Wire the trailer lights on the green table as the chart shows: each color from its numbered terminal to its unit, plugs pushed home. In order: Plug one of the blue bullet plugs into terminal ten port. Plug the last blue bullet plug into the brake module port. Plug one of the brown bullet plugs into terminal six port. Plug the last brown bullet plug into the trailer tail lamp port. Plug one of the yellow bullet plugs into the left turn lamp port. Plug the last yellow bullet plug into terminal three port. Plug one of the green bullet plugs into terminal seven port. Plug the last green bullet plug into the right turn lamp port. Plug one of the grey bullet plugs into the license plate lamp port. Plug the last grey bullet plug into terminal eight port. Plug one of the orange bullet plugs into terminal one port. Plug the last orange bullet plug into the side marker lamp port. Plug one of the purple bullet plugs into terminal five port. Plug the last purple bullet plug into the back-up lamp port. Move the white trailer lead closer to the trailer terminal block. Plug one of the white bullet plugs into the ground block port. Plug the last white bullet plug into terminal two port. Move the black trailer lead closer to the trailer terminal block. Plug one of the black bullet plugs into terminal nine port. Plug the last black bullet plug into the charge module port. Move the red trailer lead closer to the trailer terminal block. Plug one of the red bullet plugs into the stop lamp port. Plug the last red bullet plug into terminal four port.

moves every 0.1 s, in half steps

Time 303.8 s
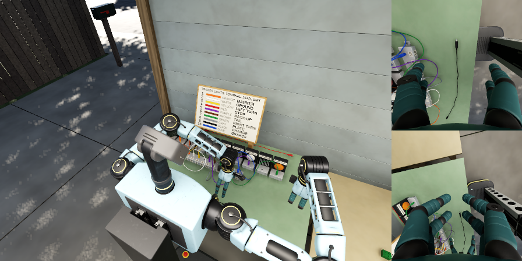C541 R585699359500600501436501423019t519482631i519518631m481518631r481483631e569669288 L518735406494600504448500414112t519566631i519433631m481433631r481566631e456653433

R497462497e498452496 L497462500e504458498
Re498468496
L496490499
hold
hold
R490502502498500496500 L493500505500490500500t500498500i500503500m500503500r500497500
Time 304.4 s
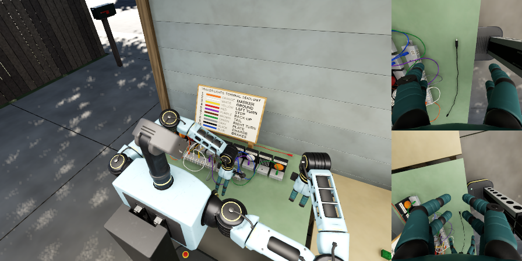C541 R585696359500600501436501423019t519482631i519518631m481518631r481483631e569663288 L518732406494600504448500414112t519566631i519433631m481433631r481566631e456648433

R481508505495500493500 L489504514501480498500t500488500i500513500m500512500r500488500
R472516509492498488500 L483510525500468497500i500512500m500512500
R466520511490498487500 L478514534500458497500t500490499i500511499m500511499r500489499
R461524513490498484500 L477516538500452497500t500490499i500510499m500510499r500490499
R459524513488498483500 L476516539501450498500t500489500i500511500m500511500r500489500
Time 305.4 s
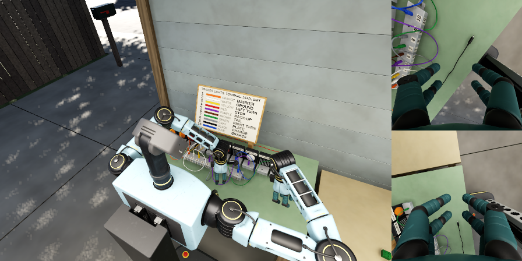C541 R573705363520597486438502422019t519482631i519518631m481518631r481483631e574663297 L511737420496600501504501400053t519533631i519464631m481464631r481536631e448648440

R459528513490498484500 L471516539501450498500t500488500i500512500m500512500r500488500
R459526513490498484500 L473516537501450498500t500488500i500512500m500512500r500488500
R459526513490496484500 L473516537501450498500t500495500i500512500m500512500r500489500e481496510
R460526514488498483500 L470516537503450497500t500495500i500506500m500505500r500495500e478492511
R460528514488498483500e518506574 L466516539503452497500t500499500m500502500e476492511
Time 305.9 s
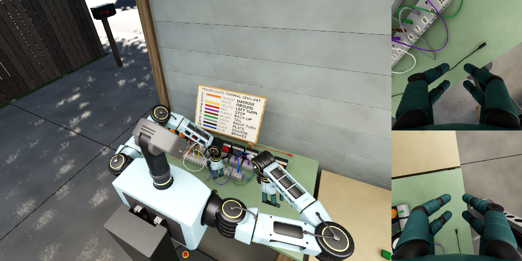C541 R566711366532593479439503421019t519482631i519518631m481518631r481483631e579665308 L506741428497600500539502408024t519520631i519480631m481480631r481520631e443647443

R459528513487498484500e517494578 L462514541505452497500t500495498i500505498m500505498r500495498e473492511
R459528513487498484500e513484580 L458514543505452497500t500499500i500501500m500501500r500499500e470490512
R460526511488498483500e507482586 L452512543508450496500t500497499i500506498m500506498r500494498
R461526513488498483500e505480589 L449512544511452496500t500496499i500507498m500507498r500493498e463492514
R461528513488498483500e500482592 L442512543514452496500t500501501i500500501m500500501r500500501e452504521
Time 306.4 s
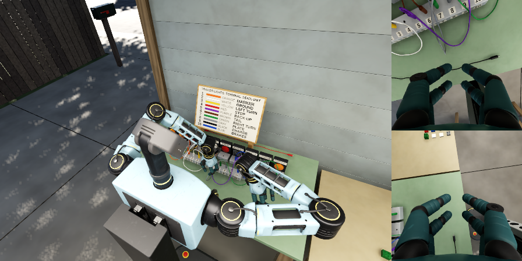C541 R558717369543586471441503420019t519482631i519518631m481518631r481483631e581663325 L497744437499600504568504427014t519515630i519485630m481485630r481515630e437644445

R460528514488498483500e494484596 L437512546518454497500t500502501i500497501e443518526
R459528513488498483500e487488598 L432508548521454496500e436524528
R459528513490498484500e483492597 L428508550523456498500e433528525
R459528513489498486500e476496596 L424506549525458497500m500499500r500501500e433532523
R459528513489498486500e470494597 L420506551528458497500e427536520
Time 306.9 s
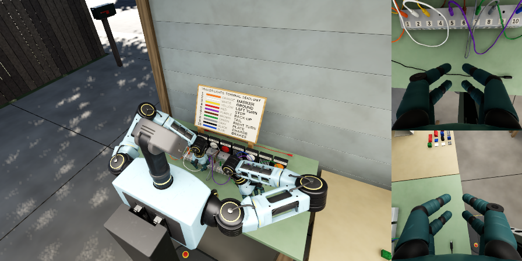C541 R551723372553577465442503418019t519482631i519518631m481518631r481483631e579660345 L484746447498598518588510453019t519517631i519482631m481483631r481517631e423648451

R459528513489498486500e462492598 L416504550532460498500e426540518
R459528513490498484500e455490597 L414502552534462499500e430536513
R459530513488498483500e449492595 L411502549536464501500e437536508
R460530511488498483500e441494591 L408502549537466502500e434542505
R461530513487498484500e437496588 L407500551539466503500e435542501
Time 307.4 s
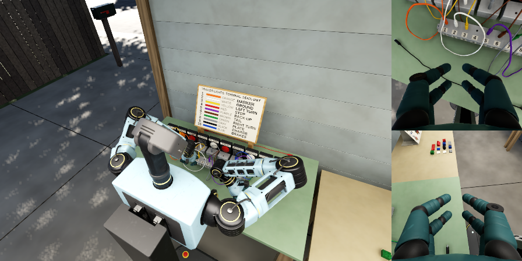C541 R543729375563567459444502417019t519482631i519518631m481518631r481483631e569659366 L467747458492592539597516482019t519517631i519482631m481482631r481518631e408656453

R461530513489498486500e432496581 L406500550539468503500e434544498
R461532513489498486500e427500577 L406500550542468503500e441540493
R461532513490496484500e421502572 L406500550542470503500e450532495
R461532513490496484500e417510567 L406500550542470506500
R463532511490498484500e415512560 L406500550542470506500
